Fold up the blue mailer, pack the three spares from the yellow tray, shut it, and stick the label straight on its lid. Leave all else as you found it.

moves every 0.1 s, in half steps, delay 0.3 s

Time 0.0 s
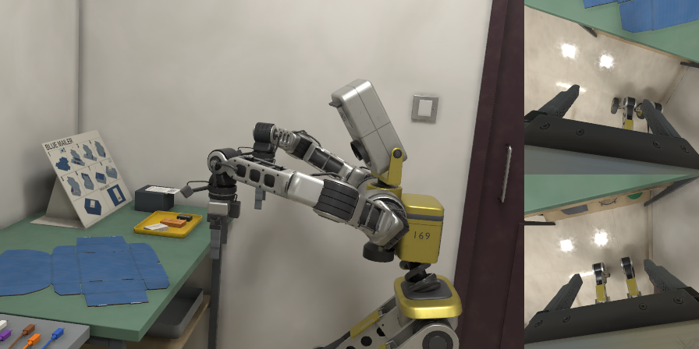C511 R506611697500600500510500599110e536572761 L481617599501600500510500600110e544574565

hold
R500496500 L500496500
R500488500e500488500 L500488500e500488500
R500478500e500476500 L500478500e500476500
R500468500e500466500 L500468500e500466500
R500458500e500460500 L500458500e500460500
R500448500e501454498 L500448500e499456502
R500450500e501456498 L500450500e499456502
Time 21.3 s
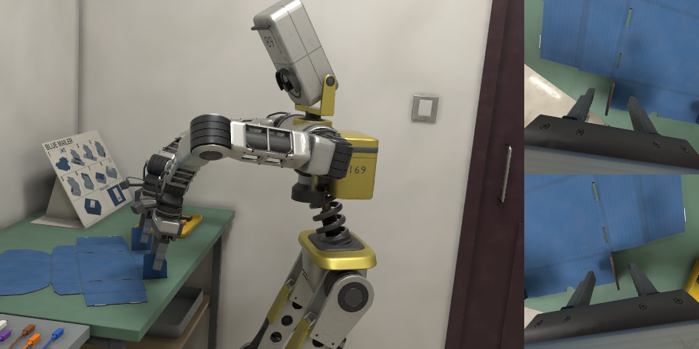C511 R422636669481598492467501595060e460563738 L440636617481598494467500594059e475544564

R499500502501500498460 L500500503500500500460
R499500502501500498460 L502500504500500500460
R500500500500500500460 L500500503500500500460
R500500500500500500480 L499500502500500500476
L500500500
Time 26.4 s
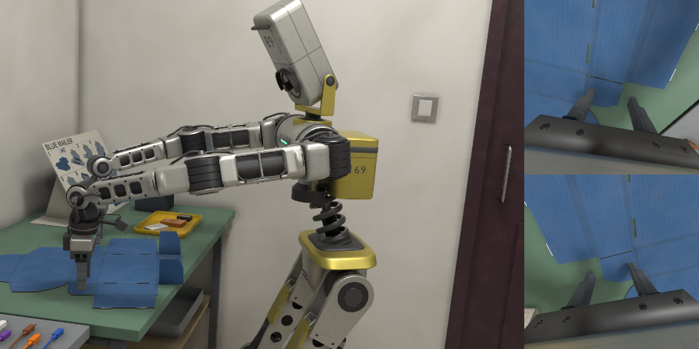C511 R390640669501600493516493402060e451568706 L404640588499600507516507401060e472565572

R497514498 L496516502500498507500
R493528495 L493528507500498514500
R496528492 L494528508500500510500
R500516490 L497518510
R502508487 L498508516
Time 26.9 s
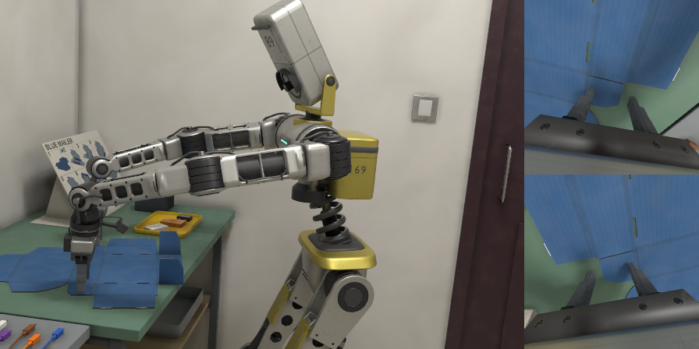C511 R390643669502600493516493401060e452570703 L403643589494600506516507402060e473566570

R503504485 L498502516
R502498487 L497498510
R501494491 L498492506
R500484493 L498484506
R502476494 L500476507
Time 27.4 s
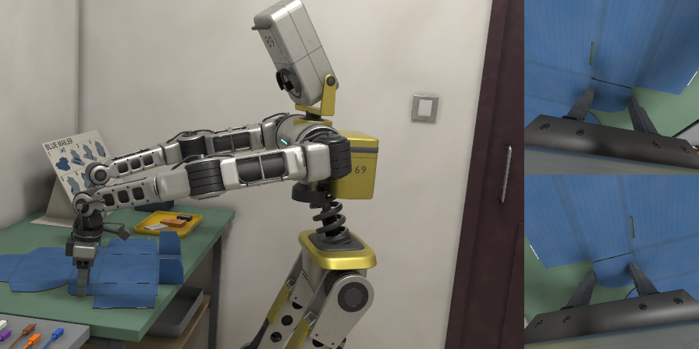C511 R390645666501600494515494401060e452571700 L402645592492600506516507402060e473568571

R501474491 L499474509502500501500
R501474488 L499474512
R503472485 L497472515
R503476485497498500500 L498476513503500500500
R500494500490500500500 L500492503509500501500
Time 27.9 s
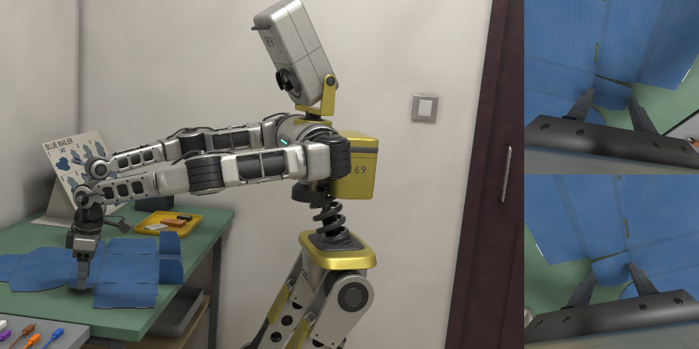C511 R390640665501600494515494401061e451569702 L402640592492600505516507402060e473565570

R498514513483500500500 L502514487518500503500
R496530519480500500500e506514536 L502530480519500504500
R498534516482500502500 L503536482518500503500
R500524503 L500524500
R502506487494500501500 L497506515504500501500
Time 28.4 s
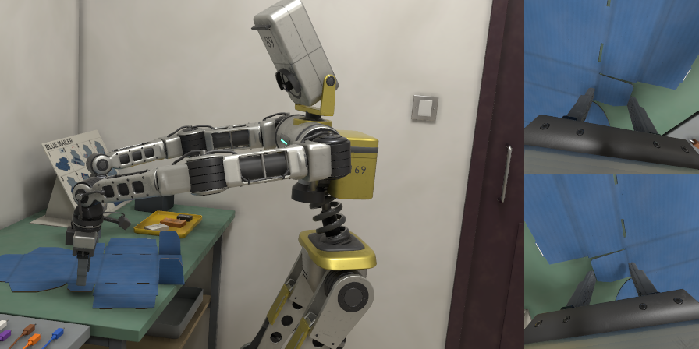C511 R390638666501599485516485402060e451568706 L402639592491599514516515402060e474564567

R502486484492502501500 L498484516509500501500
R502470487485502504500 L500470514515500503500
R503458478478502504500 L498458520520500507500e508482471
R505454472476502503500 L495454528523500506500
R504456466477502501500 L496454534521498508500
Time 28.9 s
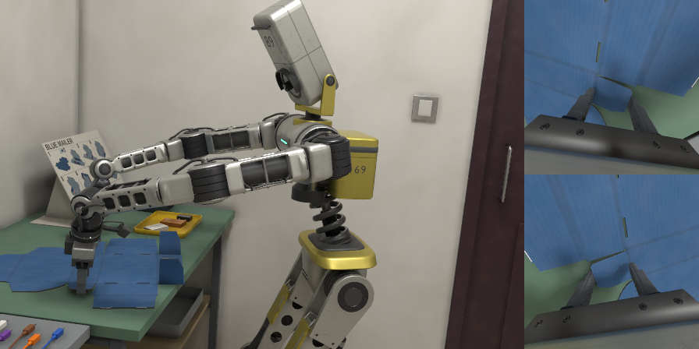C511 R390641666499597476515476404061e452570711 L402640592489597523516525404061e476568564

R505458462479502502500 L495460538519498508500
R508466454481502506500 L493468544516498509500
R509478450484504508500 L491478550513496512500
R509498445484506508500e500508503 L492498556512494514500
R509516443484506508500e504512501 L492516556512492514500
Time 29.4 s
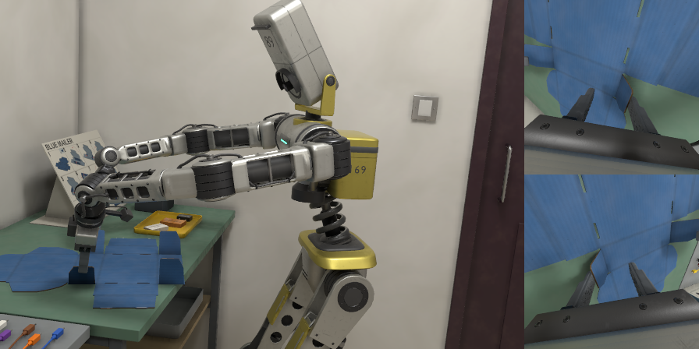C511 R391629657496590457514457411060e453568719 L401629601482590540515543411060e478565558

R508532451485506507500 L491532550512494511500
R506540460485506507500 L494540540512496511500e500528510
R504542473489504505500 L496542527509496509500
R502538484493502503500 L498540516507496505500
R500526493496502502500 L498526506
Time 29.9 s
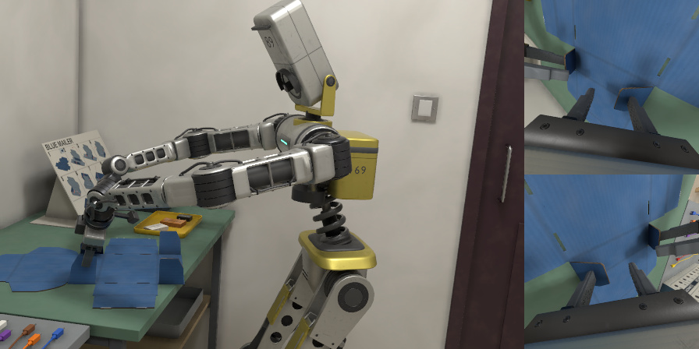C511 R394633642485581444513445417060e454573720 L398633616468581549513555418060e479570559

R500508500500500500500 L500506500498500499500
R499486509512496497500 L501482491489504492500
R498462520525494493500 L502460480479506488500
R494448540530494492500 L506450460473506486500
R494460553533494492500 L509460450473506483500
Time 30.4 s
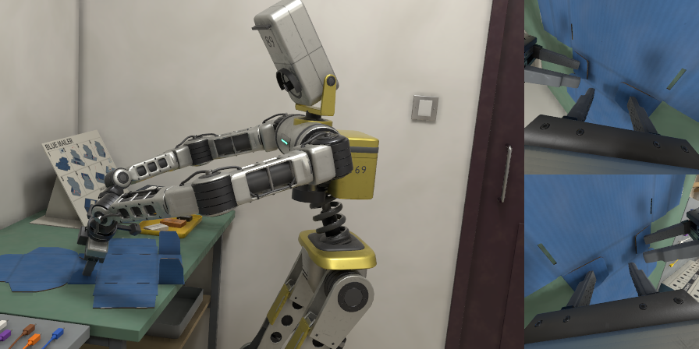C511 R394637640484580442513444418059e455577719 L398637618467580550514556418059e479573560

R506488546534496490500 L504488456470504484500
R523514533535496486500 L499514470468502487500e484478540
R530526526536496484500 L497524476467502491500e478486548
R530526526536496484500 L496522478467500491500
R529524528535496486500 L499522477470500491500
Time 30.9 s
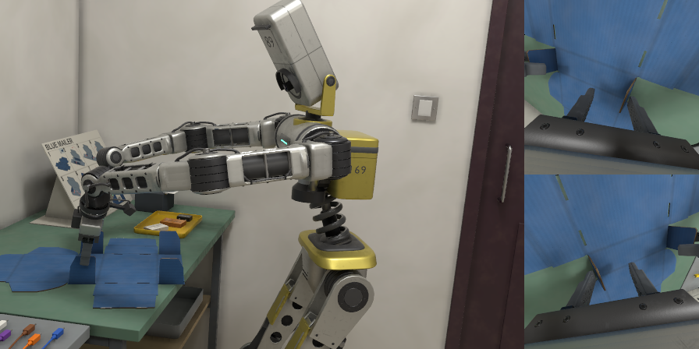C511 R395630652496596472514472405060e452565714 L399630607482595525516528405060e474562566

R526522526532496486500 L498518479471500492500
R517514514521498491500 L499512487482500494500
R508506506 L498506496
L500502497497500500500
hold
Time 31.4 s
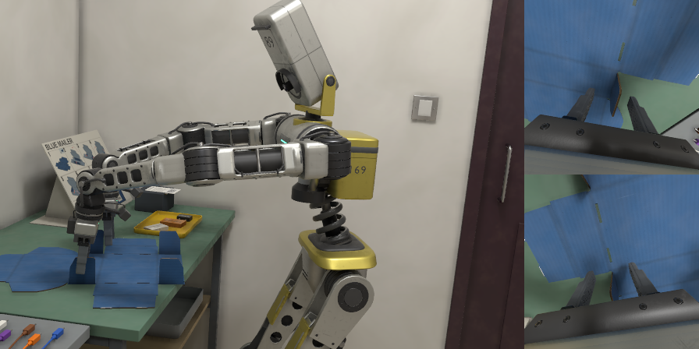C511 R402636658509600501516499401060e451565704 L399635601490599500517501401060e470562578

hold
hold
R500500500500498500500 L502500501500500500460
R500500500500496500500 L506500502500500500460
L504500501500500500461
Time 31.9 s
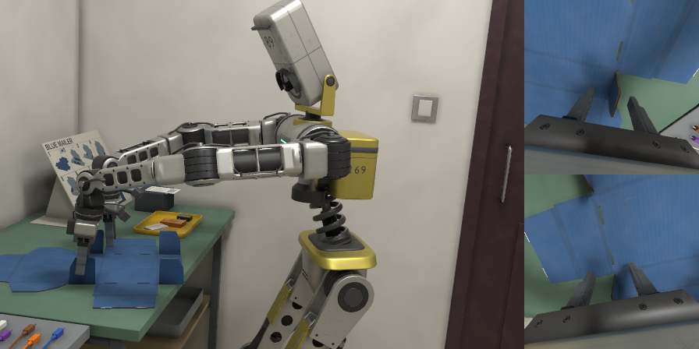C511 R403636658509600501516500401060e451565704 L399636601490599498517500401060e470562579

hold
hold
L500500500499500502500
L503496500497500515500
L507492500495500528500
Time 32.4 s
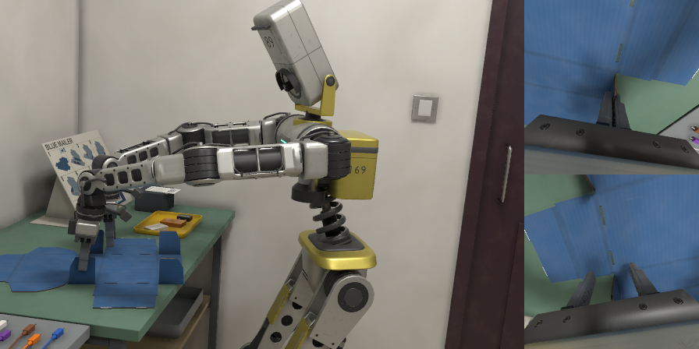C511 R403636658509600501517500402060e451565704 L399636601490599498516500401002e470562578

L513492502496500534500
L515492503494500535500e516462450
L515492503495500538500e514466463
Re498494499 L517494504495502538500e514474470
L518498503494502535500
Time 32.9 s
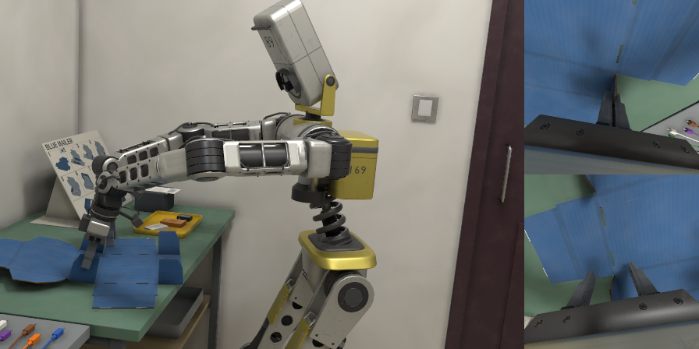C511 R403636658509600501517500402060e451565704 L401634601469595494517499401002e473557567

L515498503493500537500
L515498503492500539500
L515500503495500538500
L514502500496500537500
L512502501494500535500
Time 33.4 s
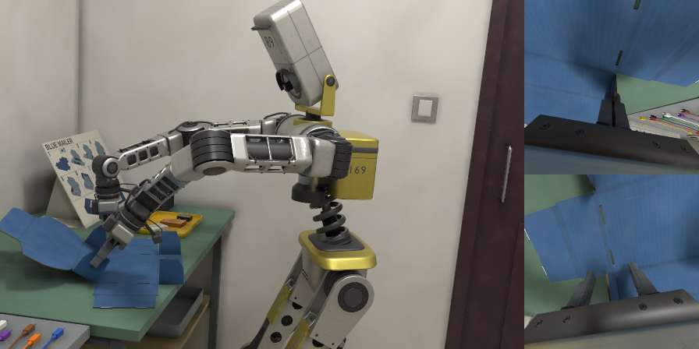C511 R403636658509600501517500402060e451564704 L406632602438578489517499401002e477551559

L507500500495498524500
L503500500497498510500
L500500500498500506500
hold
hold
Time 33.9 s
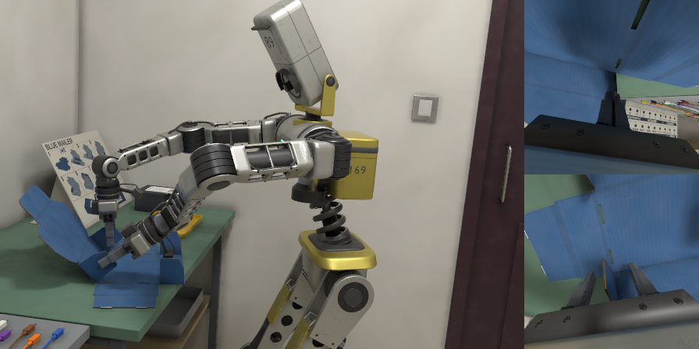C511 R403636658509600501517500402060e451564704 L409632603419558487516500401002e478558556

R502500501501502498460
R503500502501502496460
R504500501501502496460
R503500500501500498481
R500500500500500500500
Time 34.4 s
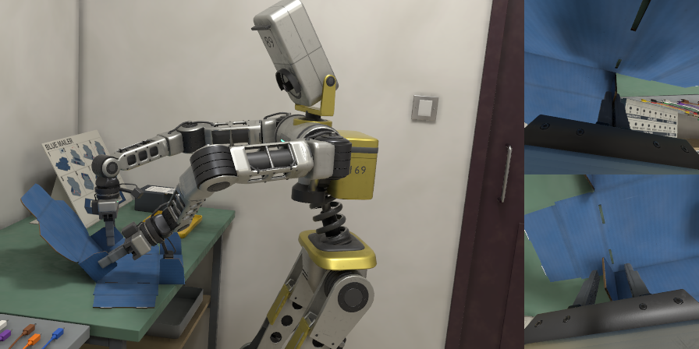C511 R403636659510600502516500401030e451564704 L409632603419557487516500401002e478559557

hold
hold
L498500499499500502540
L498500499499500502540
L500500500500500500537
hold
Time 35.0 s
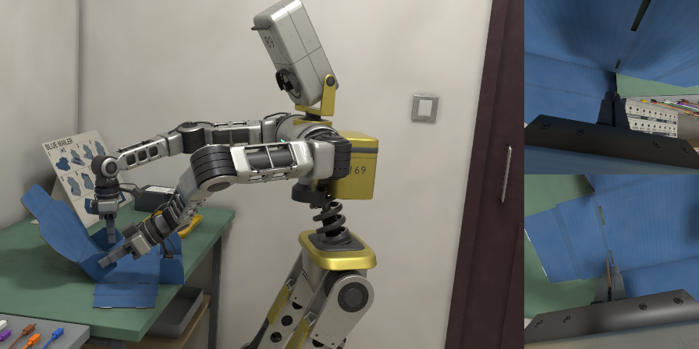C511 R403636659511599501516500401002e451564703 L409632603419557487516500401002e478559557

hold
hold
L518486503500500503500
L546464508500500507500
L581458514
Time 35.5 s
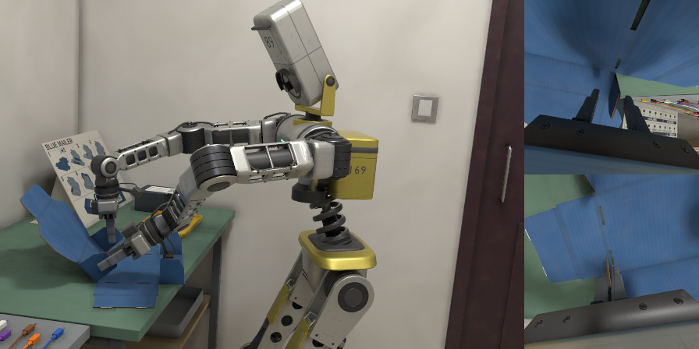C511 R403636659511599501516500401002e451564703 L409632603419557487516500401044e478559557

L612476518499500504500e509496484
L624500519e501514498
L618518518e495530511
L597530515e494544515
R500500500 L571538511e504562508
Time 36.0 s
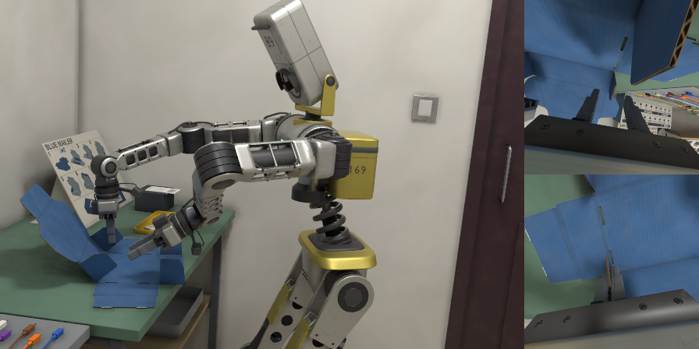C511 R403636659511599501516500401002e451564703 L430625606416553487516500401044e480557553

L544536507e511560498
L520520502
hold
hold
hold
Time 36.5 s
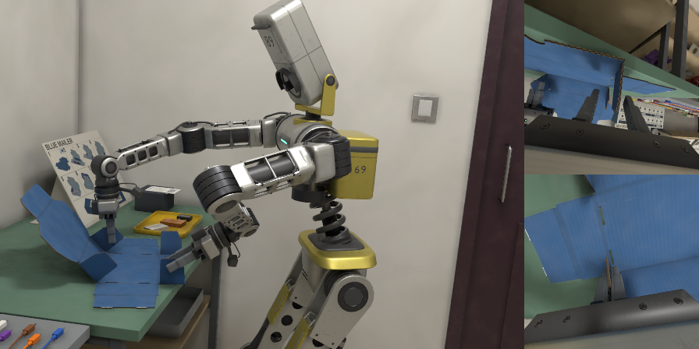C511 R403636659511599502516500401002e451564703 L450633609416553487516500401044e481569554

L502502501498500499460
L504502501498500499460
L504502501500500500468
hold
hold
L499500502501500496500
